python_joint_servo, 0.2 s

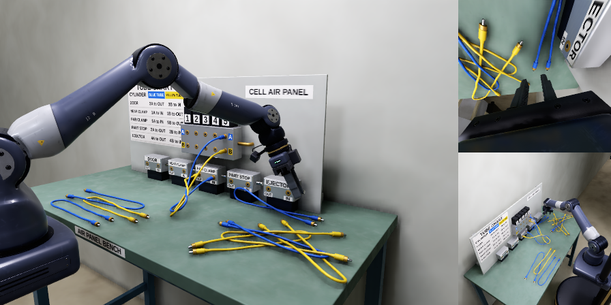R joints 23 65 44 -24 56 59, 671 -335 96, 14 -42 -90, 94 33 0, 28. Torso joints 548. Base. Camera -146 -756 390, 76 62 -20, 63 -77 -1
arm.servo_j([0.395, 1.137, 0.759, -0.415, 0.970, 1.031])
arm.gripper.move(0.028)
torso.move(0.548)
base.move(0.000, 0.000, 0.000)

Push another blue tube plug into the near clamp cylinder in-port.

arm.servo_j([0.428, 1.217, 0.693, -0.415, 0.946, 1.015])
